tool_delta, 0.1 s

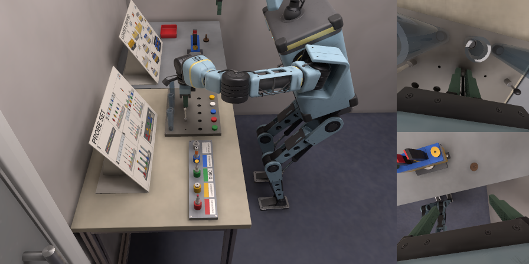R 109 717 1680, 0 100 0, -2 0 100, 110. L -59 919 1113, -1 100 0, -2 0 100, 11. Base. Camera 935, 0 70 71, 100 0 0

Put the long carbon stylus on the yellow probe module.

R500500500 L500500488500500500489
